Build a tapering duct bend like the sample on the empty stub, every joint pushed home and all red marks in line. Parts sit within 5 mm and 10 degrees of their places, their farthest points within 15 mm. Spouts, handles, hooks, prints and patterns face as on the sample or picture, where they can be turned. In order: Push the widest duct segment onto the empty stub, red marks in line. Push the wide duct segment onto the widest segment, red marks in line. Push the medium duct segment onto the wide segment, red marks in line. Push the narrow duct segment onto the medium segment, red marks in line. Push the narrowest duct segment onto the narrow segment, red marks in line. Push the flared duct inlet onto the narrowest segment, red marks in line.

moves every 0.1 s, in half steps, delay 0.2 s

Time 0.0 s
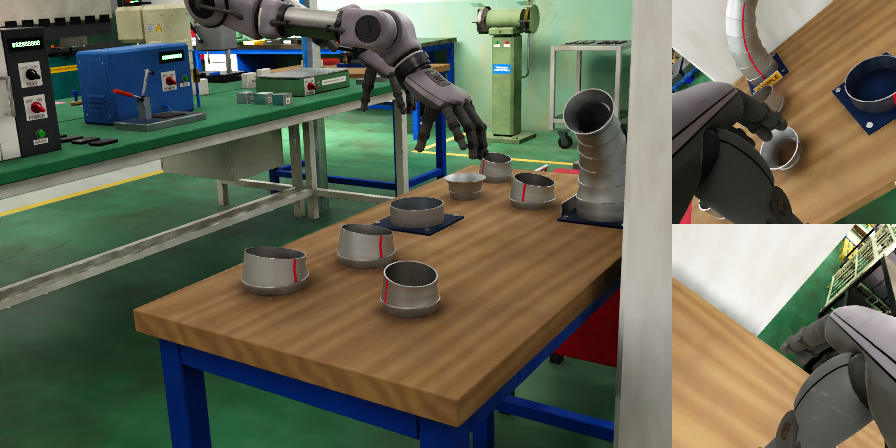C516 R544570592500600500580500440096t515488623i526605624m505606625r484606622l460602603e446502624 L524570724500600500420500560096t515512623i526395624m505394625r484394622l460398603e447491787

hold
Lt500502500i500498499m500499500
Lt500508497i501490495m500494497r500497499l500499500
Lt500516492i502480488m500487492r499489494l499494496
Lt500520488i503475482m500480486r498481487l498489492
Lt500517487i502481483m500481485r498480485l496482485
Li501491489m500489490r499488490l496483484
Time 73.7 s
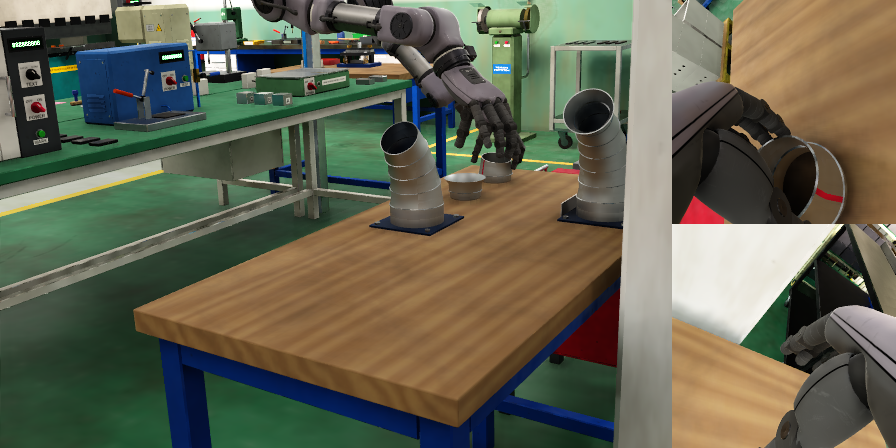C516 R559570593500600500562500422096t515488623i526605624m505606625r484606622l460602603e473502649 L594611750492598517405487529080t515502625i525407625m505406625r485406622l463410609e520510782

Lt500497500i500505500m500505500r500505500l500501501
Lt500497500m500505500r500505500l501504501
Lt500497500i500505500m500505500r500505500l501504500
L500500500t500497500i500505500m500499500r500505500l501505500
Lt500497500i500505500m500499500r500505500l501504500
Lt500496500i500503500m500502500r500504500l500501500
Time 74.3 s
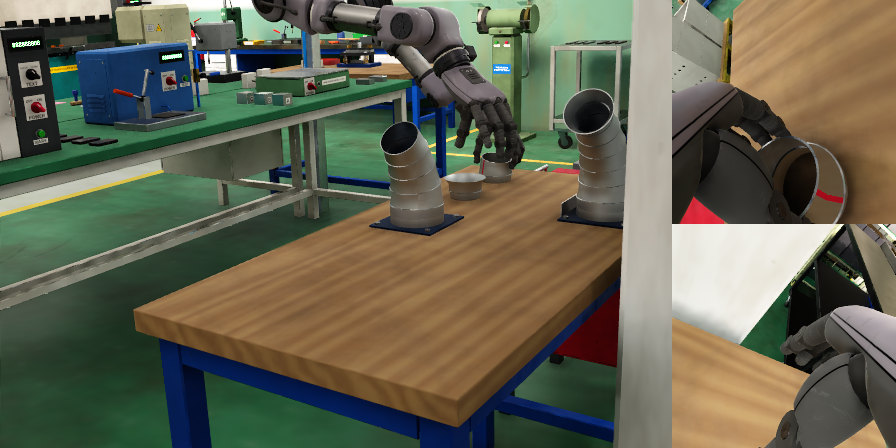C516 R559570593500600500562500422096t515488623i526605624m505606625r484606622l460602603e473502649 L594611750492598517405487529072t515498625i524413625m505410625r486412622l464415610e520510782

Lt500482500i499509500m500506500
Lt501469498i499516499m500510499
Lt501465496i499518499m500510499
Lt502465495i498520498m500512498r500505500l500501500
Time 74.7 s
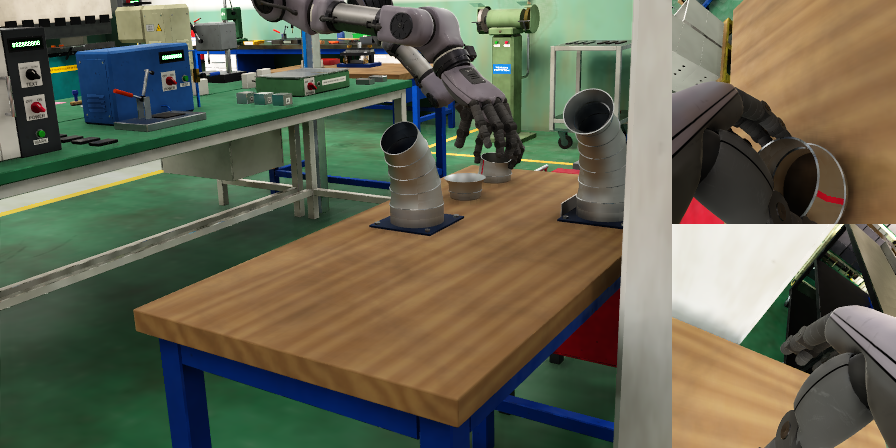C516 R559570593500600500562500422096t515488623i526605624m505606625r484606622l460602603e473502649 L594611750492598517405487529068t515496625i524414625m505411625r486416622l464417610e520510782

Ll500502500
hold
Lr500505500
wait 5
L500492500
L501484499t504466495
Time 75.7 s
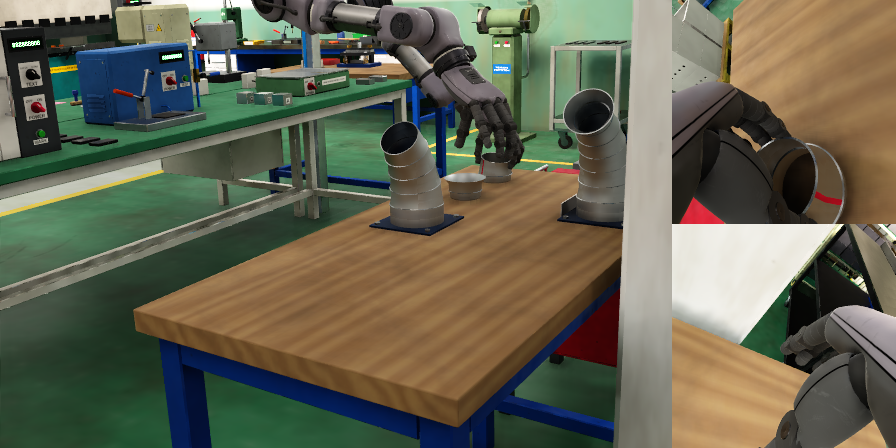C516 R559570593500600500562500422096t515488623i526605624m505606625r484606622l460602603e473502649 L594611750492598517405487529067t515495625i524415625m505411625r486417622l465419610e520510782

L504472493503504500500
L508460486508508500500
L512434470516512498500
L514412459520516499500
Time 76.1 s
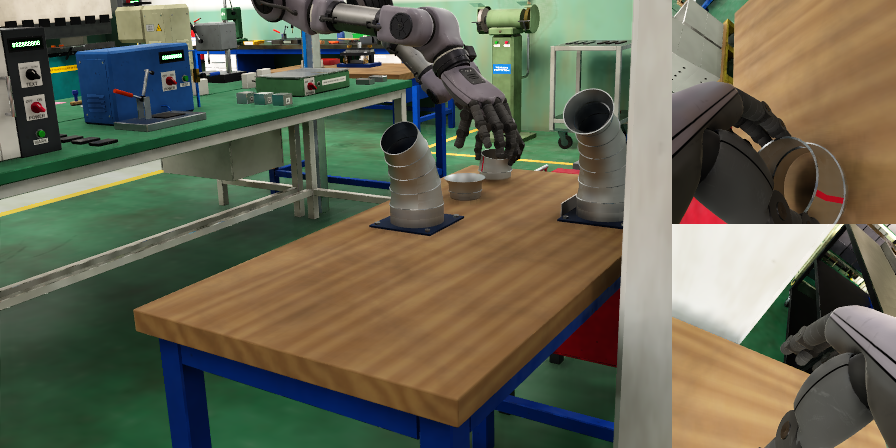C516 R559570593500600500562500422096t515488623i526605624m505606625r484606622l460602603e473502649 L594606749492598520406486531067t516495625i524415625m505411625r486417622l465419610e520509784

L514398450521520501500
L514392447521520501500
L514386444524518501500
L511384444528518502500
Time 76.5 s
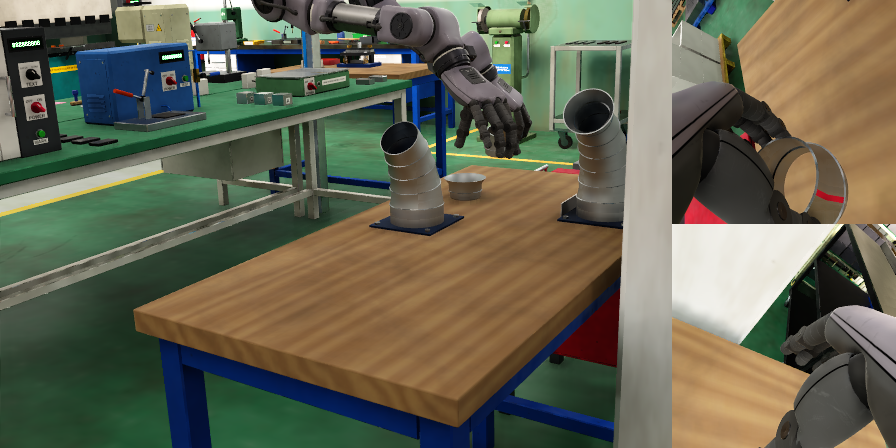C516 R559570593500600500562500422096t515488623i526605624m505606625r484606622l460602603e473502649 L597587740496594534410482540067t517495625i524415625m505411625r486417622l465419610e521508786

L508386445533518503500t500466495r500505499
L507388446537518505500
L507392449537516505500
L503400453536514506500
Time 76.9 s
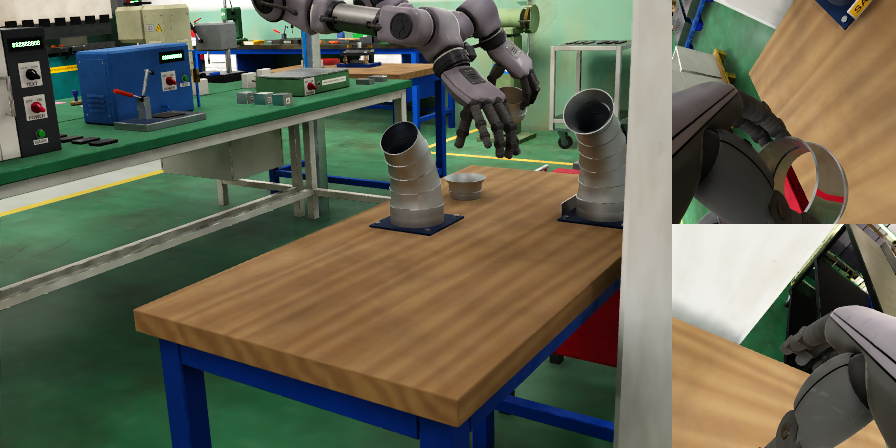C516 R559570593500600500562500422096t515488623i526605624m505606625r484606622l460602603e473502649 L599564730500585553416471546067t516495625i524415625m505411625r486417622l465419610e525513776

L500422465530512506500
L499444475523508505500
L500470489514504502500
hold
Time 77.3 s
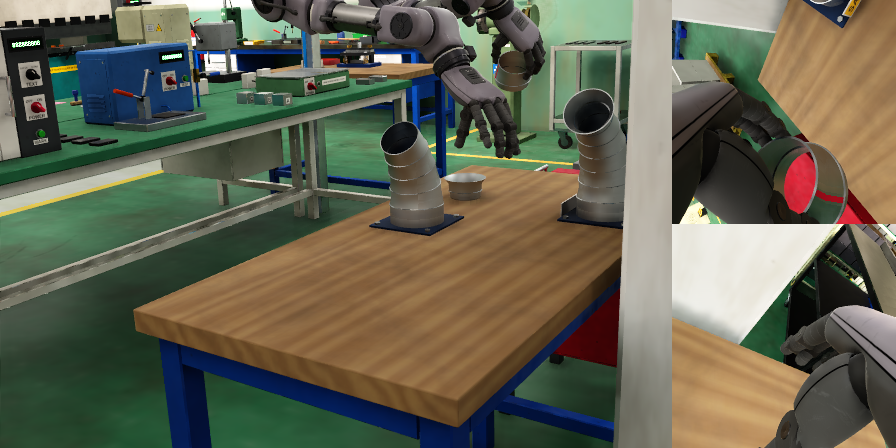C516 R559570593500600500562500422096t515488623i526605624m505606625r484606622l460602603e473502649 L599547723502572569421458546067t516495625i524415625m505411625r486417622l465419610e526518758

hold
hold
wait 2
B499498497
B497492487
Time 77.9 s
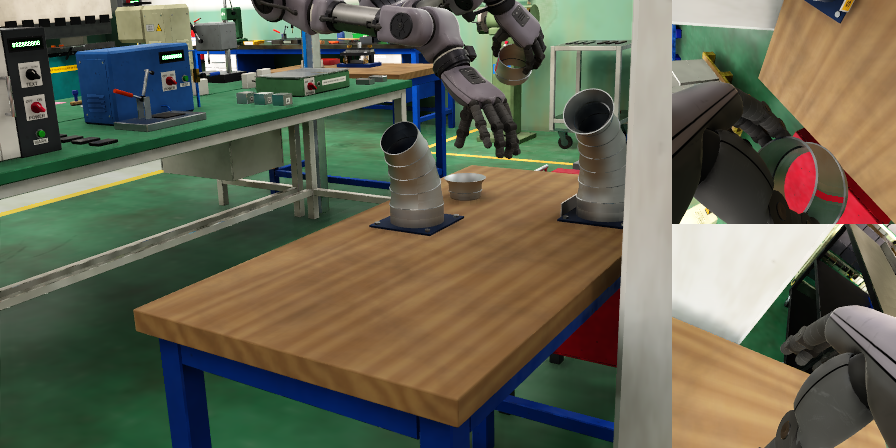C516 R559570593500600500562500422096t515488623i526605624m505606625r484606622l460602603e473502649 L599546723502570571422457545067t516495625i524415625m505411625r486417622l465419610e526518756

B493484474
B488476459
B484469447
B481464437
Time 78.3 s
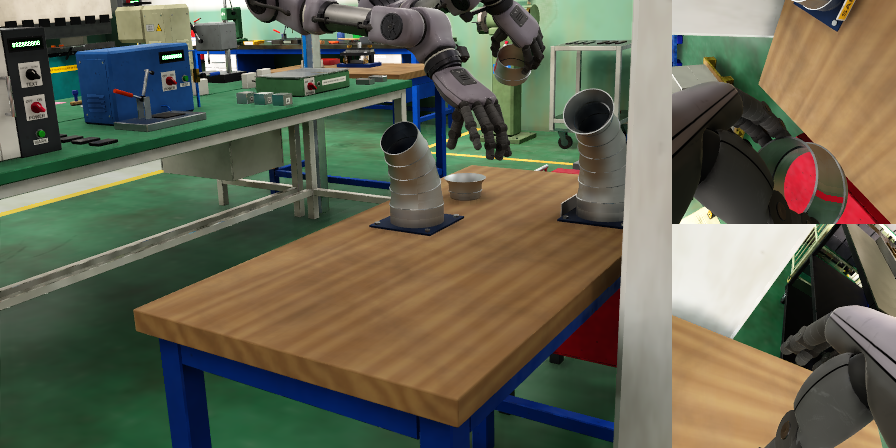C516 R549570588500600500558500419096t515488623i526605624m505606625r484606622l460602603e462502647 L595546715506570571424457549067t516495625i524415625m505411625r486417622l465419610e523518751

B479460429
B477457424
B475455421
B475455420
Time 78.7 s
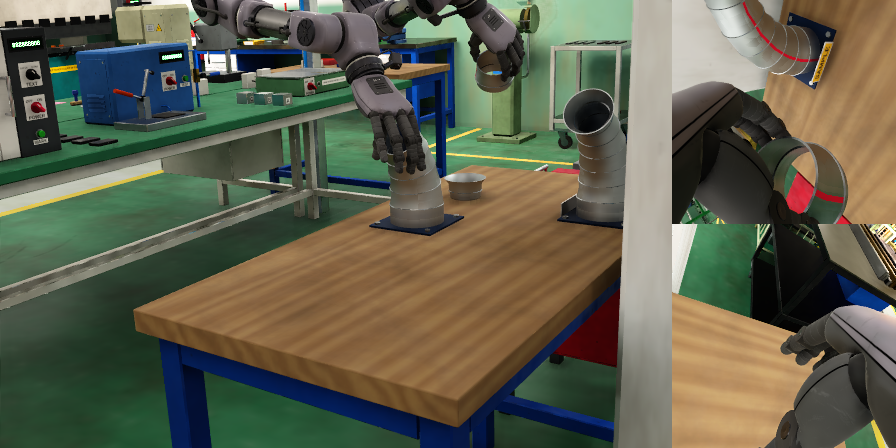C516 R507570571500600500542500409096t515488623i526605624m505606625r484606622l460602603e431502646 L576546688519570569434457562067t516495625i524415625m505411625r486417622l465419610e511518735

B476456423
B479460429
B481465438
B484470447
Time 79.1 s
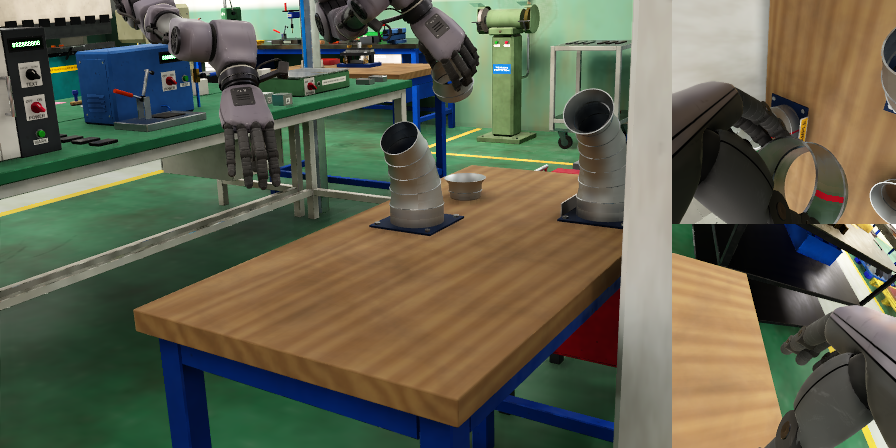C516 R453570562500600500521500402096t515488623i526605624m505606625r484606622l460602603e397502651 L546546661533570563450457575067t516495625i524415625m505411625r486417622l465419610e494518722

B488477460
Lt499466495i499520498m500512499 B493485474
B497493488
hold
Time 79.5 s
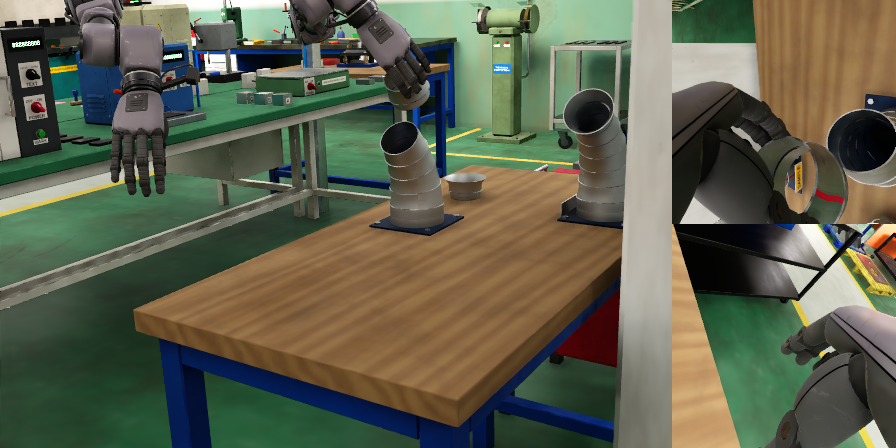C516 R419570563500600500507500400096t515488623i526605624m505606625r484606622l460602603e378502658 L525547648542570558461457581067t516495625i524415625m505411625r486417622l465419610e483518716

hold
hold
Lt502466496i499520498
hold
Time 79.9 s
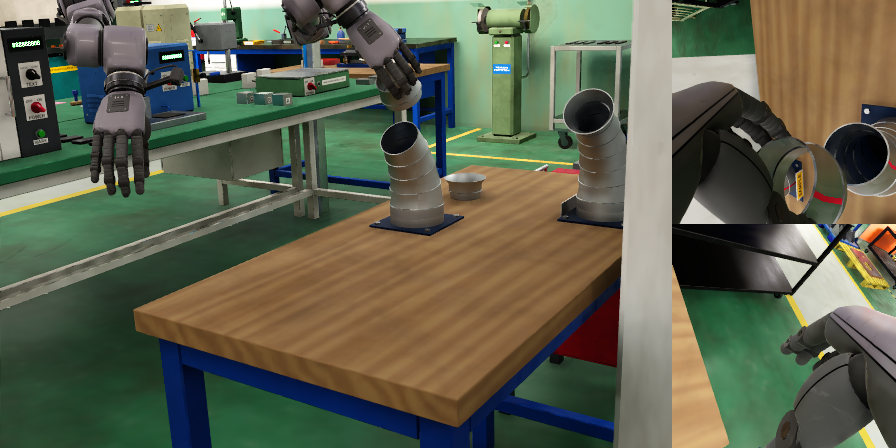C516 R417570563500600500506500400096t515488623i526605624m505606625r484606622l460602603e378502658 L524546647542570557462457582067t514494625i524415625m505411626r486416622l465419610e483518716

hold
L496518496506502500500
L491542492511506500500
L480564484517510499500
L475574477521510498500t503466495i499519498
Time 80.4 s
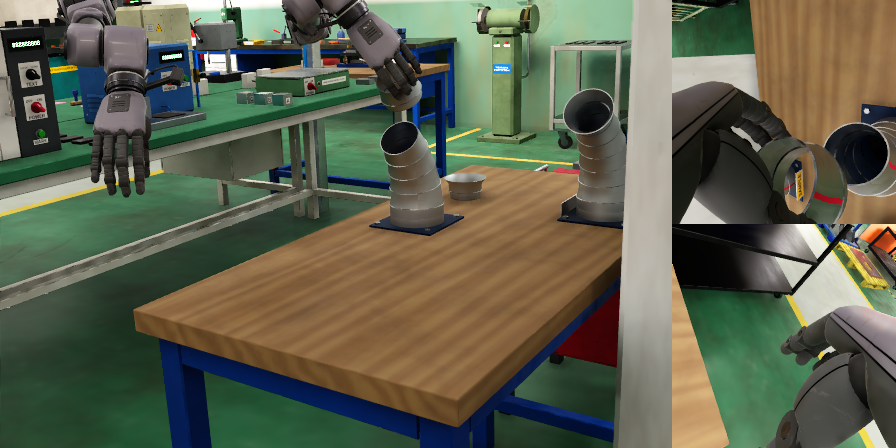C516 R417570563500600500506500400096t515488623i526605624m505606625r484606622l460602603e378502658 L523549647543569558462455581067t514495625i524415625m505411626r486416622l465419610e481519715

L475566477523510496500
L481548482518508495500
L491522492510504498500
L497506497
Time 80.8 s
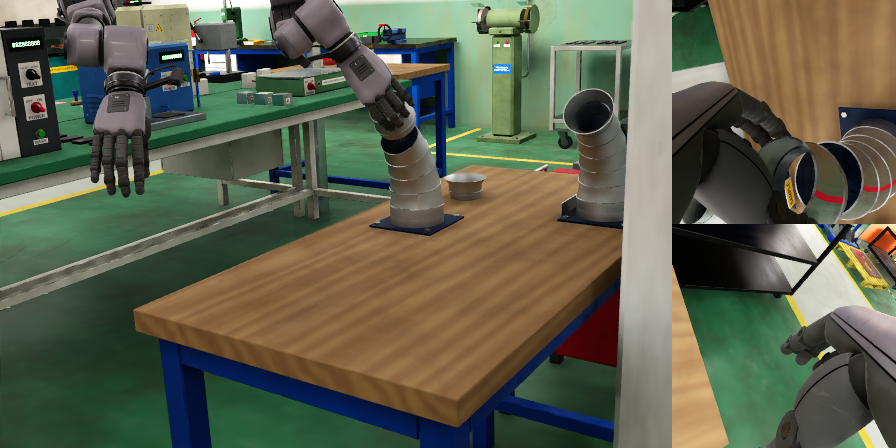C516 R417570563500600500506500400096t515488623i526605624m505606625r484606622l460602603e378502658 L519563643548559565467444576067t516494625i524414625m505411626r486416622l465419610e471520706

hold
hold
hold
hold
